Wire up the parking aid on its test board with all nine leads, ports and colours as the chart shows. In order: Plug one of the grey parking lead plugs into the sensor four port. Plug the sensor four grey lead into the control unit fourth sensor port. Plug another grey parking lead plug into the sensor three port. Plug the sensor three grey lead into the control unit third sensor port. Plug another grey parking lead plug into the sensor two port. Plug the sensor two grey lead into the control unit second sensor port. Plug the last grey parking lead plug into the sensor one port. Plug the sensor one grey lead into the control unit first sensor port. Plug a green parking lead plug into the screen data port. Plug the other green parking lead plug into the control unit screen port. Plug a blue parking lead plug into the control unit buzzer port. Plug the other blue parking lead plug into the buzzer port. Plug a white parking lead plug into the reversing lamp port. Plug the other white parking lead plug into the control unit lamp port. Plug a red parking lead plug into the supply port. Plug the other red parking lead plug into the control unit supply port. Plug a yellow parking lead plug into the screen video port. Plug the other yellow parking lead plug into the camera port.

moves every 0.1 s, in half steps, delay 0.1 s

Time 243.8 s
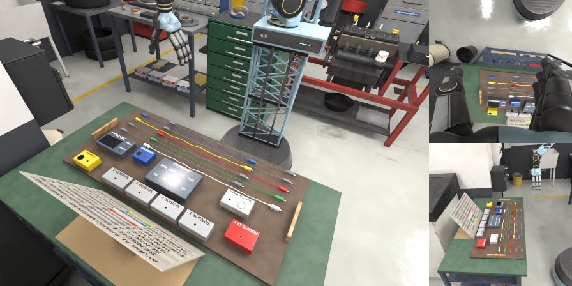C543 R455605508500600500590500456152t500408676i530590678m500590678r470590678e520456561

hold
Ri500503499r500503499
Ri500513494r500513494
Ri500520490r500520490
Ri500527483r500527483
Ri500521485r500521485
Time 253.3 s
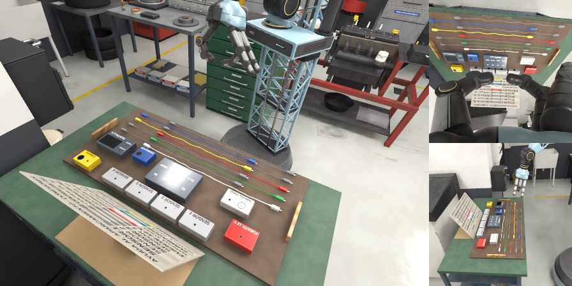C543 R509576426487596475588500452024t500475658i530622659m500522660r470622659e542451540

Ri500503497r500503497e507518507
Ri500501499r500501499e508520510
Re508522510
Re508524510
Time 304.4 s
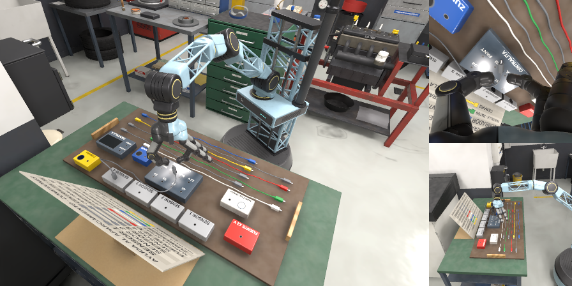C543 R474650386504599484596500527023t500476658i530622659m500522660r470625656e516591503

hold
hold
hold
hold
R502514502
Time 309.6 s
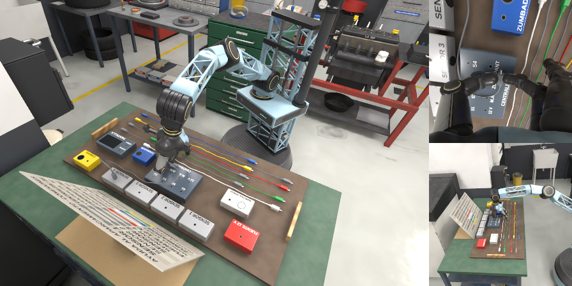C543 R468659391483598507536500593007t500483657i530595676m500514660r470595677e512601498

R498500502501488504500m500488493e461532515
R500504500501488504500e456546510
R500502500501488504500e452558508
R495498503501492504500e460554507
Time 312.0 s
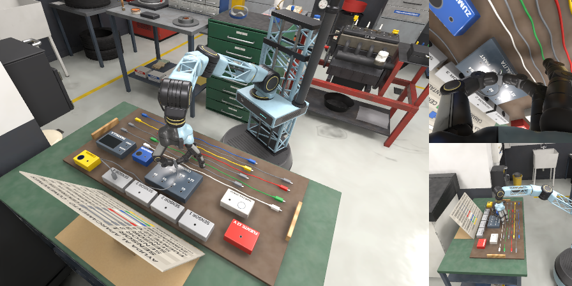C543 R475656389495599489596508528007t500483658i530595676m500513660r470595676e495611510

R518492491489568484500e494494513
R518496491491568484500e494496511
R518498489493568484500e499494508
R518496491495570485500e503488505
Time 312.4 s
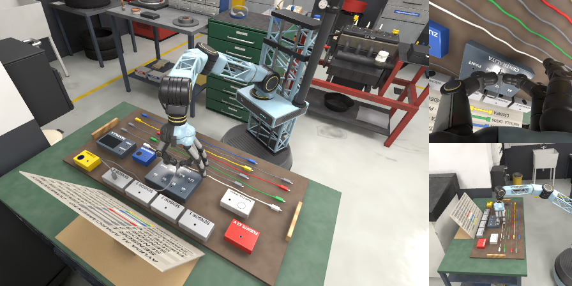C543 R479655387499598483598497478007t500483658i530595676m500513660r470594677e494609512

R519498487495570485500e508486501
R519498485496570489500e513484496
R519500485497570491500e517482493
R519500483499572494500e521482487
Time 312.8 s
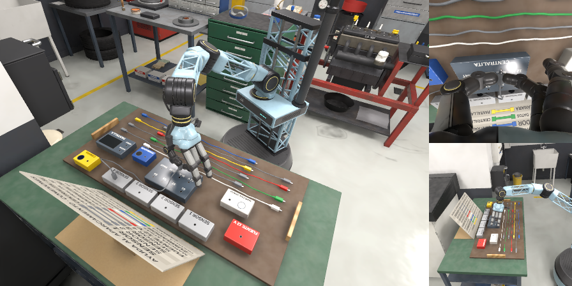C543 R483654384499598480574488434007t500483658i530595676m500513660r470594677e497606511

R517502483497572495500
R518502481497572495500
R517504483497570495500
R518506481497570495500e529488477
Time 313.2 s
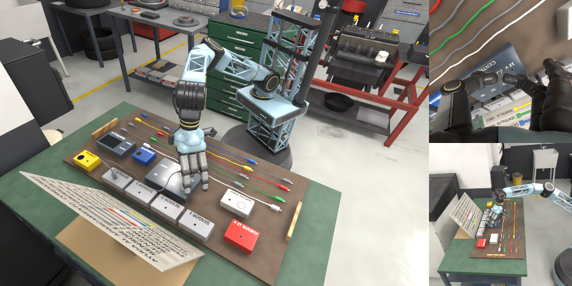C543 R486655381493598481537485408007t500483658i530595676m500513660r470594677e501603509

R515506484498566498500e529494475
R510510488500560500500e528498470
R508514491502546500500
R505518495502534500500
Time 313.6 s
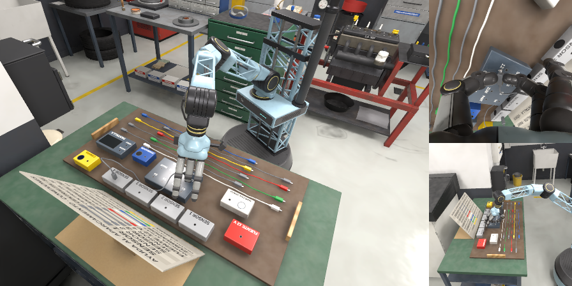C543 R489657377486598486486484402007t500483658i530595676m500513660r470594677e508601502

R503514496502520500500
hold
R500500500
Rt500504498i500499500m500491495
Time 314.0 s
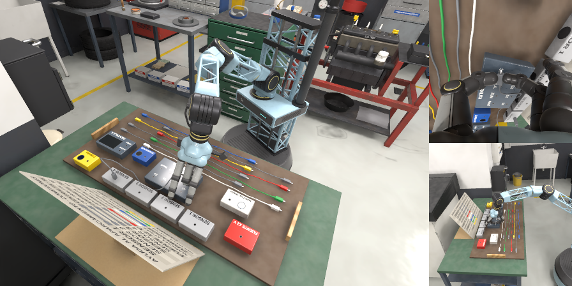C543 R489659377484598489474485405007t500483658i530595676m500513660r470594677e510602500

Rt500502499m500494497
Rt500501500i500501500m500497499
Rt500501500i500501500m500499500
Rt500500499m500501500
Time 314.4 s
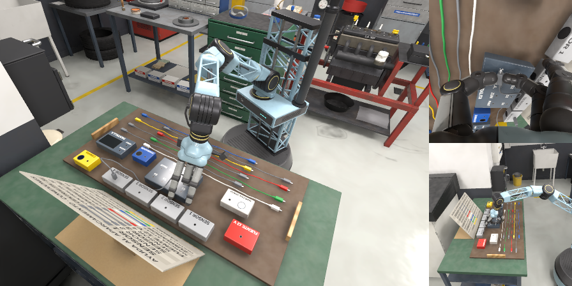C543 R489659377484598489474485405008t500482658i530594676m500513660r470594677e509602500

Rt500500499
Rt500499499m500501499
Rt500498500m500501499
Rt500494500i500503498m500506499r500504498
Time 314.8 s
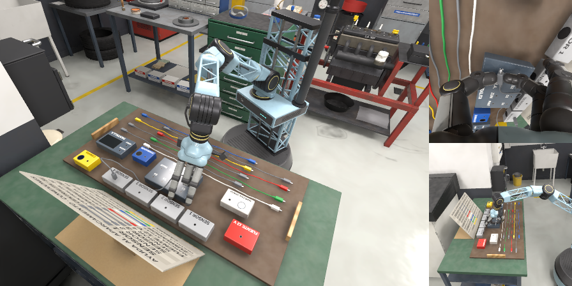C543 R489659377484598489474485405011t500481658i530595676m500515660r470594677e509602500

Rt500493500i500516491m500507500r500516491
Rt500495500i500517491r500519489
Rt500499500i500516490r500519488
Ri500514490r500514490
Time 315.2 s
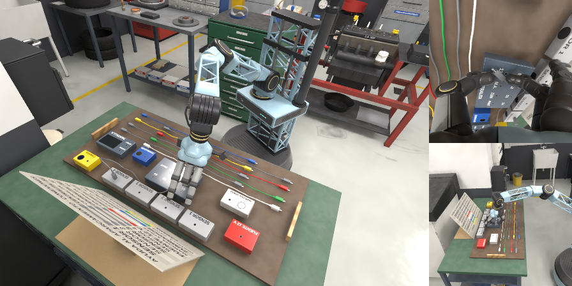C543 R489659377484598489474485405023t500475658i530610668m500522660r470610668e509602500

Ri500512491r500510492
Ri500508493r500507494
hold
R498488502497500495500i500501499
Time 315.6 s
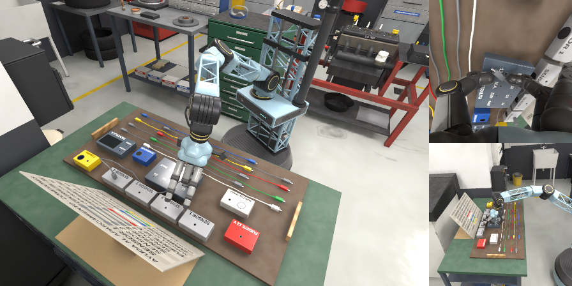C543 R489659377484598489474485405023t500476658i530622659m500522660r470623658e509602500

R498470502494500487500i500505496
R493458503492500474500i500505496
R491464503488500463500
R487476506484502452500
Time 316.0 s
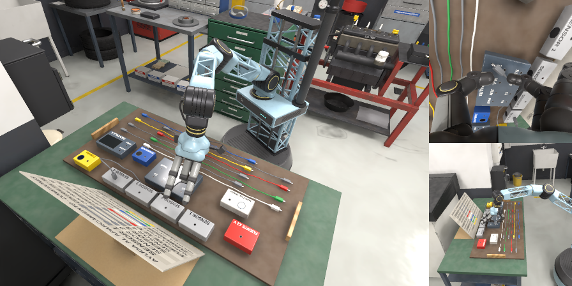C543 R489653377496599485472484405023t500476658i530625657m500522660r470624657e506603501

R487482506483502444500e448558517
R487488506482500440500
R487494504482500440500
R489494506483500444500
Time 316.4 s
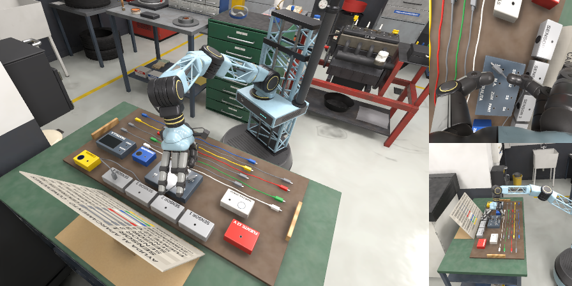C543 R488650377528593474467484407023t500476658i530623658m500522660r470624657e499612504

R491500505484500451500i500502498
R493506503489498459500
R495506503491498470500
R500506500495500481500
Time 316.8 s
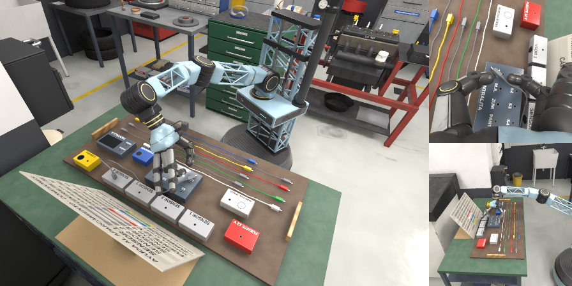C543 R486649378558573465462487408023t500476658i530623659m500522660r470624657e491626506

hold
R500502500
hold
hold
